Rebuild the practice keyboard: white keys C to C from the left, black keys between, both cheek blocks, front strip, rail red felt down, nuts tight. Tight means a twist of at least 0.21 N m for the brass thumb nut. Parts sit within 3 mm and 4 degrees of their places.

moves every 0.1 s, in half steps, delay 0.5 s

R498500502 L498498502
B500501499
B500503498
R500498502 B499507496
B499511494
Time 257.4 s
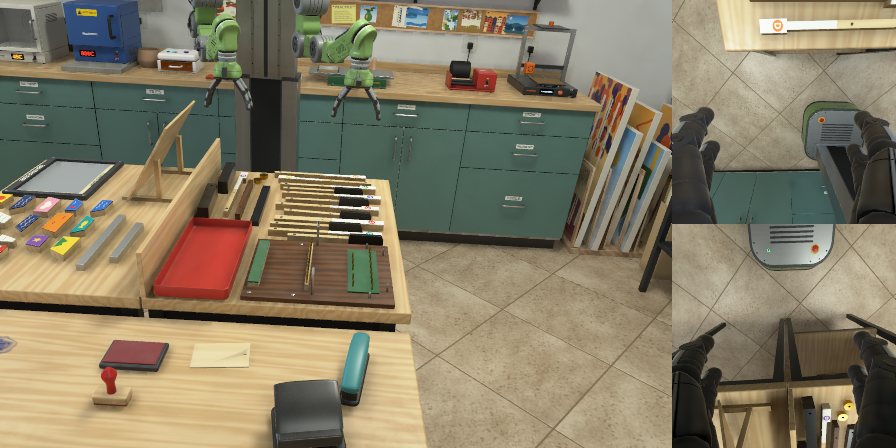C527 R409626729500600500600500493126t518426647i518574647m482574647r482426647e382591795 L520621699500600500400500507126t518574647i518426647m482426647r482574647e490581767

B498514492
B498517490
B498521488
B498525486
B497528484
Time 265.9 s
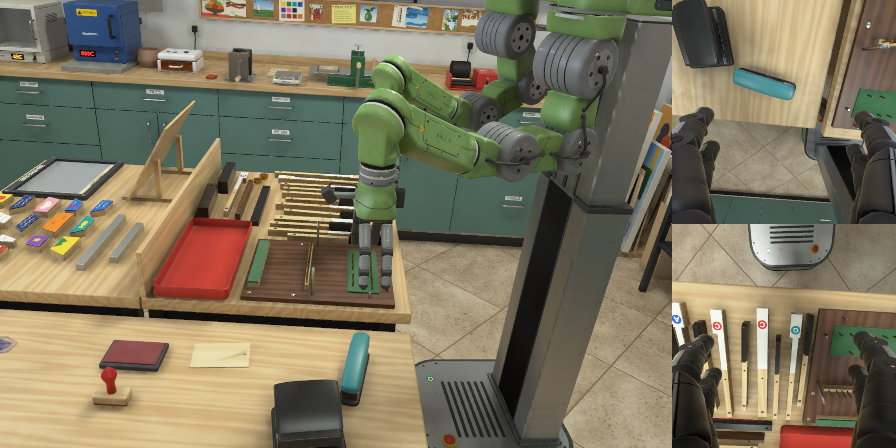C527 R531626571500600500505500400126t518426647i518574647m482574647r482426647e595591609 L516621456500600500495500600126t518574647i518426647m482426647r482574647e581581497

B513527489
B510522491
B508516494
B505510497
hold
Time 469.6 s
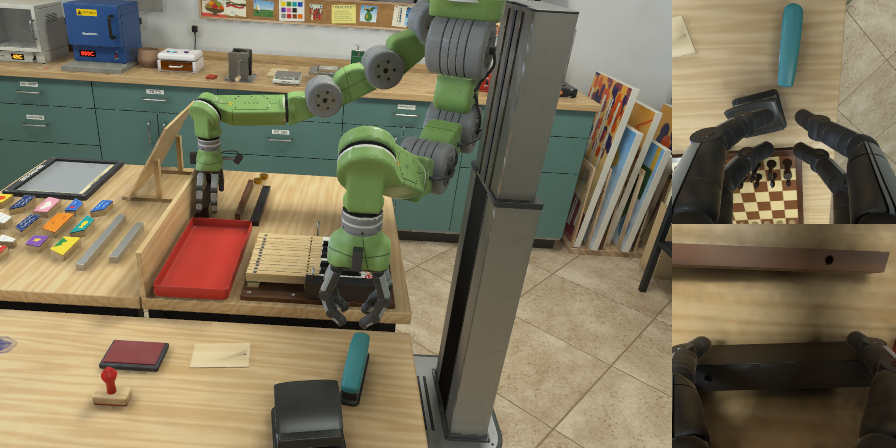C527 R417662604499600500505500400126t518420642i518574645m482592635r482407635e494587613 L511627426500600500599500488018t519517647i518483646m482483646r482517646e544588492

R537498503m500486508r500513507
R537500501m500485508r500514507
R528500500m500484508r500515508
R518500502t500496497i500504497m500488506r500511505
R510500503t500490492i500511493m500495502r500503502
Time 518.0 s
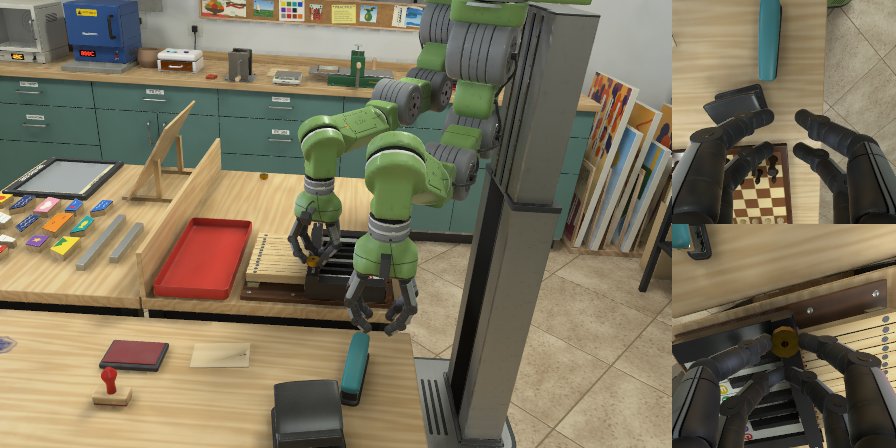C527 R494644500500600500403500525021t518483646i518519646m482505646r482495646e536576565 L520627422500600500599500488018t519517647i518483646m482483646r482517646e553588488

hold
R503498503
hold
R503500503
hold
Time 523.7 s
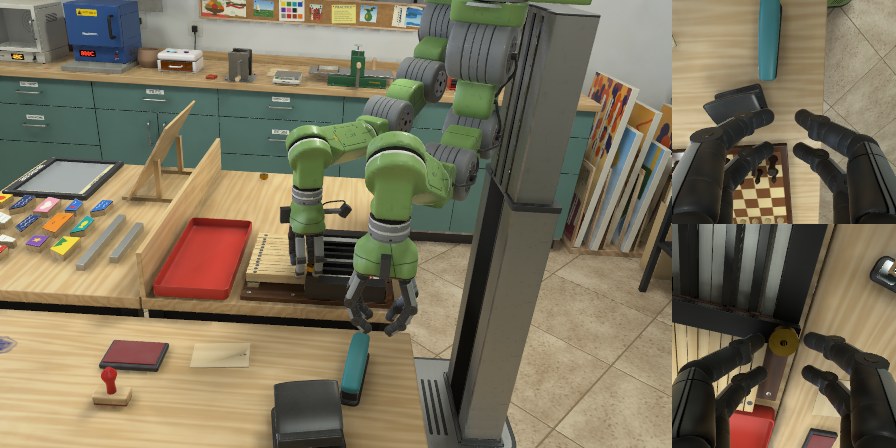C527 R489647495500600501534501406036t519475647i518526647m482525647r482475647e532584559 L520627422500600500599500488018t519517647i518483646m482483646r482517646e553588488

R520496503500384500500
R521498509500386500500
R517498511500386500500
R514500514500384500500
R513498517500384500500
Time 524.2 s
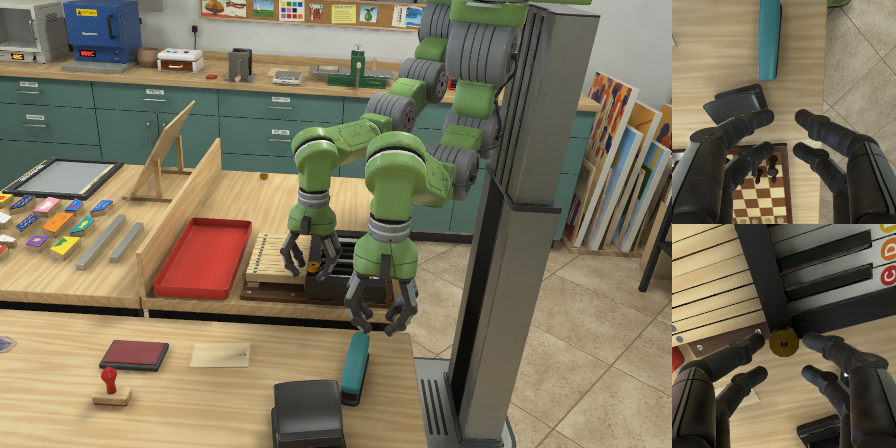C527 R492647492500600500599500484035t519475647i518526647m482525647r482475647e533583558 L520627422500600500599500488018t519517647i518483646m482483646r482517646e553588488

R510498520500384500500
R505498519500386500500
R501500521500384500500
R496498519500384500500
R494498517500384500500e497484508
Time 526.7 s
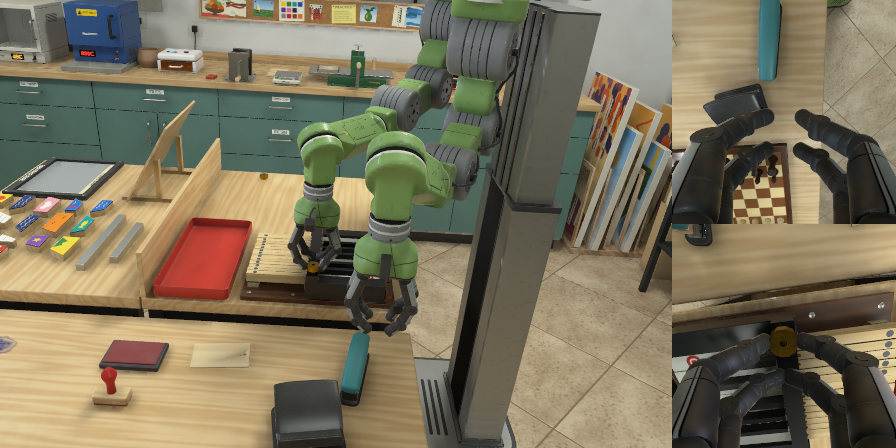C527 R494647500500600500403500524020t518482646i518518646m482506642r482495642e537580565 L520627422500600500599500488018t519517647i518483646m482483646r482517646e553588488

R501498487500616500500t500511496i499485494m500497499r500503499
R499498485500614500500t500509497i499487496m500499500r500501500
R495498487500614500500t500508497i499489496m500501500r500499500
R491498488500614500500i499490496m500501500r500499500
R488498492498614501500t500507498i499490497m500502501r500498501
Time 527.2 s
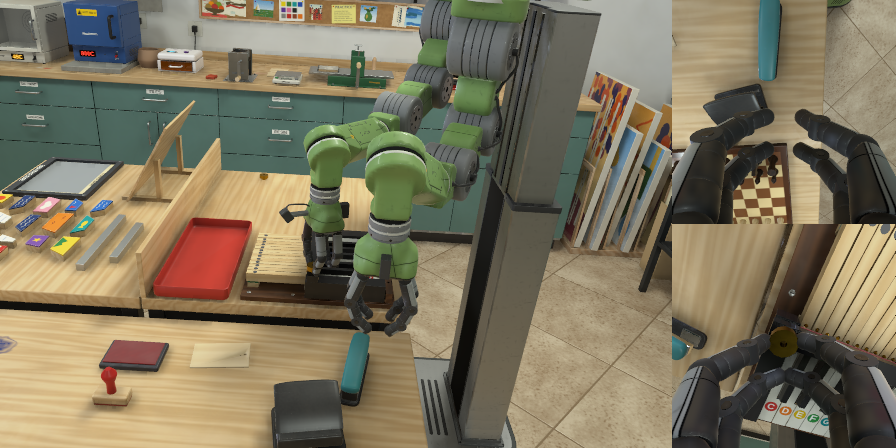C527 R497647497500600500473500596021t518482647i518518647m482506643r482494643e538584563 L520627422500600500599500488018t519517647i518483646m482483646r482517646e553588488

R487498494499616503500i499490497
R486498497501616502500t500508498i499488496m500499500r500501500
R485498501500616500500t500508497i499488496
R485498506498614501500t500507497i499489496m500500499r500500499
R486498508498614501500t500506498i499491497m500502500r500498500
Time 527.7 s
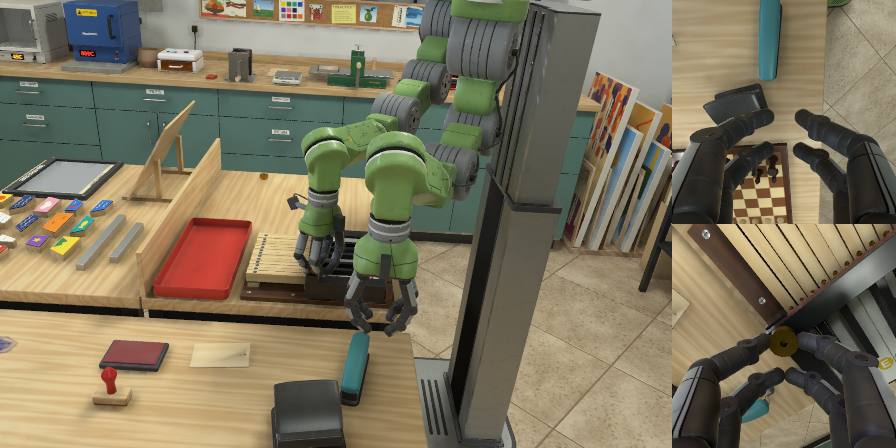C527 R496647493500600500562500578021t518482647i518519647m482507643r482493643e536583559 L520627422500600500599500488018t519517647i518483646m482483646r482517646e553588488

R487498511500614500500t501504498i499492497m500503501r500497501
R489498515500614500500t501507497i498489496m500500501r500500501
R491498516500614500500t501509497i498486495m500496499r500504499
R496498519500614500500t500511496i498483494m500493497r500507497
R499498520500616500500i498483494
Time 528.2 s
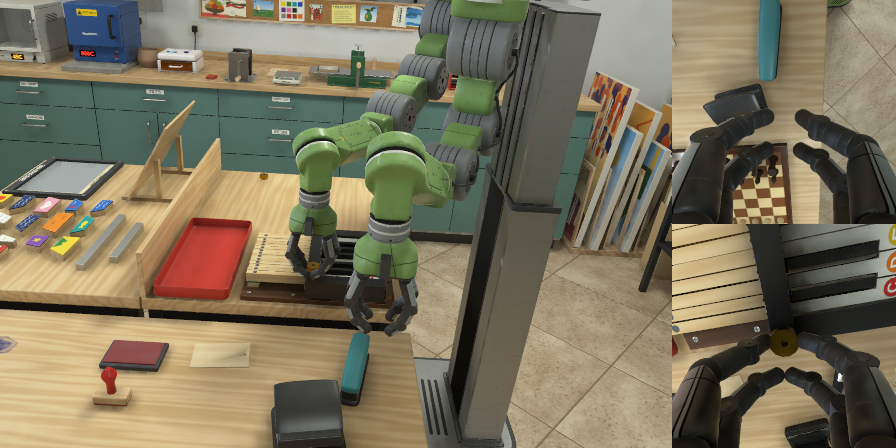C527 R492647492500600500596500473022t518482647i518519647m482508643r482493644e533582558 L520627422500600500599500488018t519517647i518483646m482483646r482517646e553588488

R501498521500614500500i498485494m500497498r500503498
R505498519500614500500t500510497i498486495m500498499r500502499
R509498518501614502500t500509497i498487495
R513498517501614502500i498487496m500499500
R511498513500594500500t500505499i499493498r500501500
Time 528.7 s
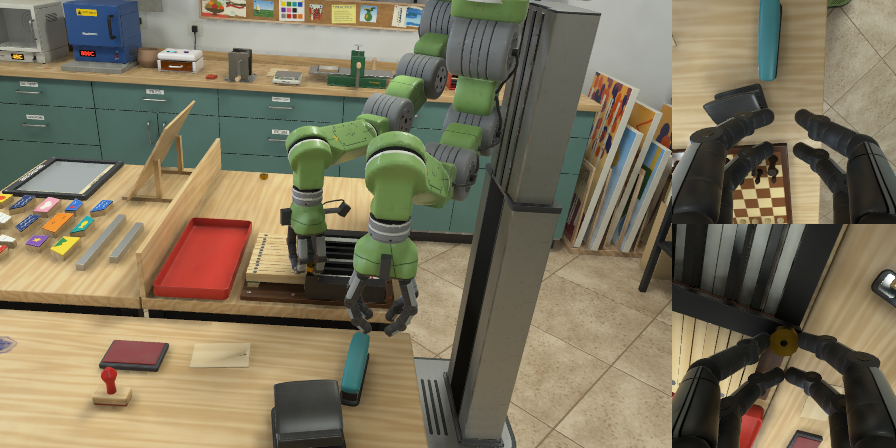C527 R489648495500600500525500403021t519482647i518519646m482507643r482493643e532584559 L520627422500600500599500488018t519517647i518483646m482483646r482517646e553588488

R507498508500558500500t500500499i500499500m500499500r500501500
R501498502500500500500t500499500i500501500m500501500r500499500
R494498496500436500500t500499500i500502500m500502500r500498500
R492498490500398500500t500498500i500502500m500503500r500497500
R493498488500386500500t500498500i500503500m500503500r500497500
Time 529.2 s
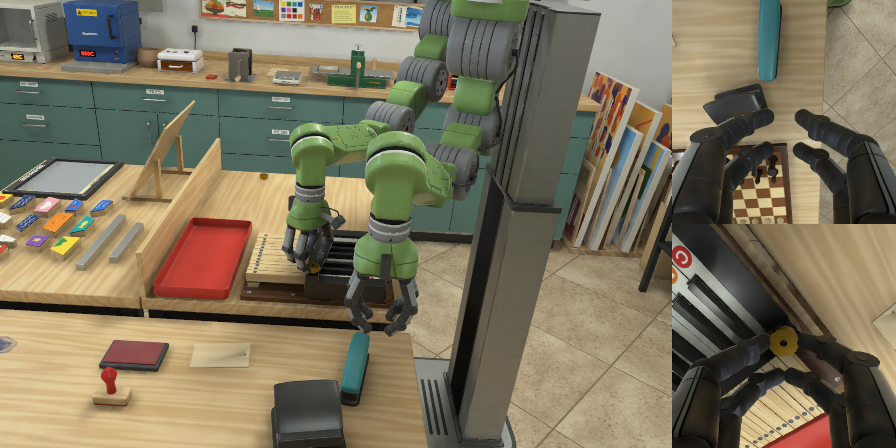C527 R490648499500600500436500424021t519482647i518519646m482507643r482494643e534590563 L520627422500600500599500488018t519517647i518483646m482483646r482517646e553588488

R497498486500384500500t500494500i500507500m500512502r500488502
R499498485500384500500t500496500i500505500m500513503r500486503
R503498486500384500500i500502500m500512503r500487503
R507496485500384500500m500507502
R510498488498386501500m500504501r500496501
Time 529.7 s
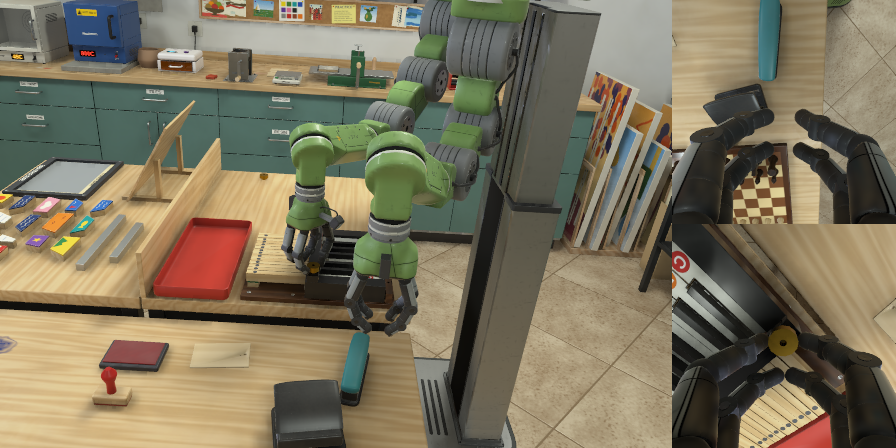C527 R489648499500600500440500420027t519479647i518521647m482509643r482492643e533589562 L520627422500600500599500488018t519517647i518483646m482483646r482517646e553588488

R515496488498386501500
R517500494500386500500m500502500
R518496495500384500500r500499500
R519500499502384499500
R520498501500384500500
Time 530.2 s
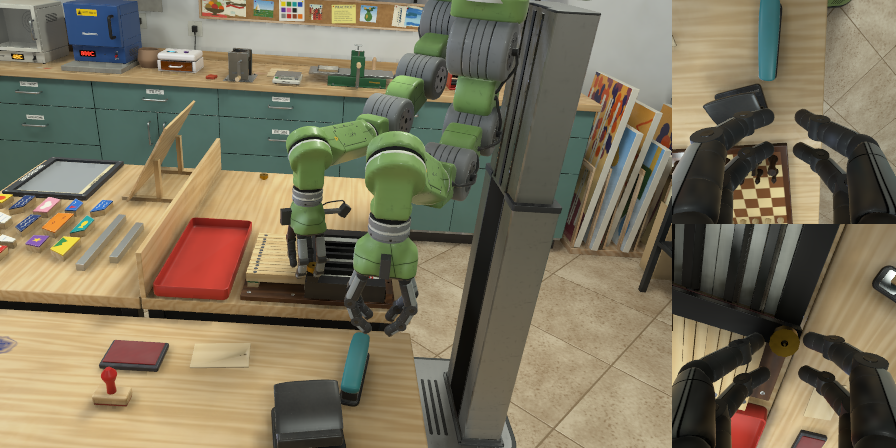C527 R489648494500600501542501409036t519474647i518526647m482523646r482477646e532583559 L520627422500600500599500488018t519517647i518483646m482483646r482517646e553588488

R519498506500386500500
R519498510500384500500
R518498513500384500500
R515498516500386500500
R511498517500384500500
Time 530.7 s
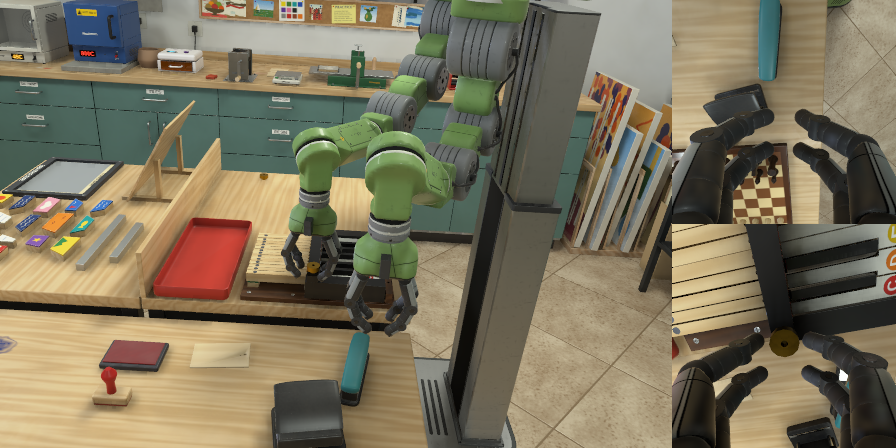C527 R492647492500600500600500492036t519474647i518525647m482525647r482475647e533582558 L520627422500600500599500488018t519517647i518483646m482483646r482517646e553588488

R507500519500384500500
R503498520500386500500
R500498522500386500500
R496498519500384500500
R494500517500384500500
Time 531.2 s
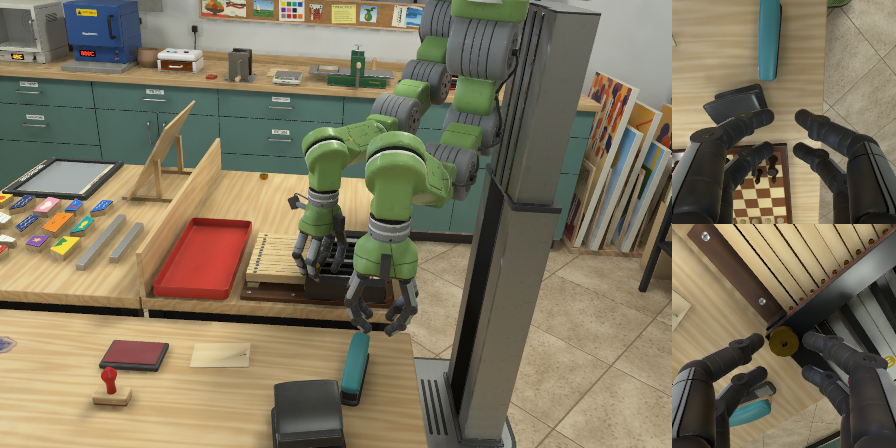C527 R497647494500600500555500583036t519474647i518525647m482526647r482475647e537584560 L520627422500600500599500488018t519517647i518483646m482483646r482517646e553588488

R490500514500384500500
R488498513500384500500
R486498509501386502500t500506500i500494500m500495500r500505500
R485498506501384502500
R488498502500410500500t500506500i500494500m500495500r500505500
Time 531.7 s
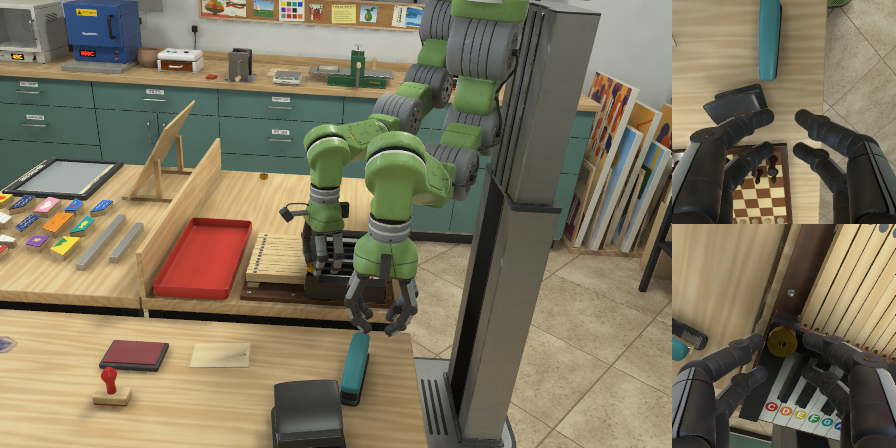C527 R497647498500600500454500589036t519474647i518525647m482526647r482475647e538584564 L520627422500600500599500488018t519517647i518483646m482483646r482517646e553588488

R494498502500456500500t500506500i500494500m500495500r500505500
R501498502500488500500t500501500i500499500m500495500r500505500
Rt500513495i500483493m500484494r500516494
Rt500524489i500468484m500472486r500528486
R505498502500526500500i500468484m500475486r500525486
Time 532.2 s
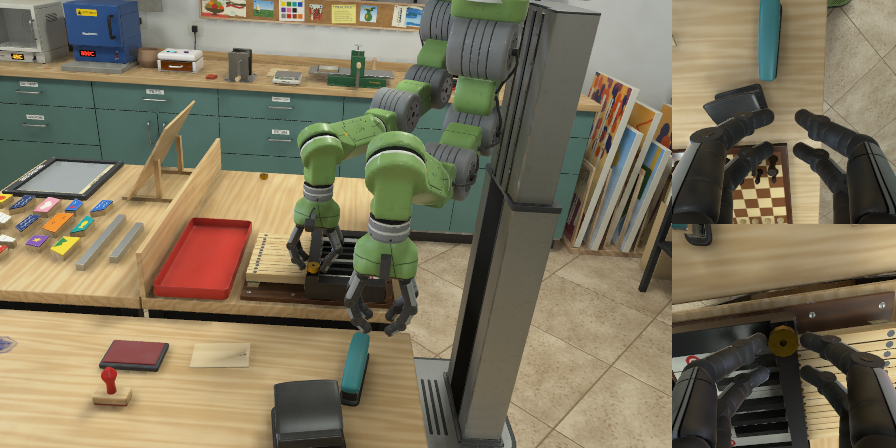C527 R494648501500600500401500514030t519477647i518523647m482524647r482477647e536581565 L520627422500600500599500488018t519517647i518483646m482483646r482517646e553588488

R511498502500570500500t500522491i500470487m500486493r500514493
R517498500500604500500t500518493i500476490m500492497r500508497
R518496497500614500500
R518498495501614502500i500477490m500492497r500508497
R514498492499616503500t500516494i500478492m500494498r500506498
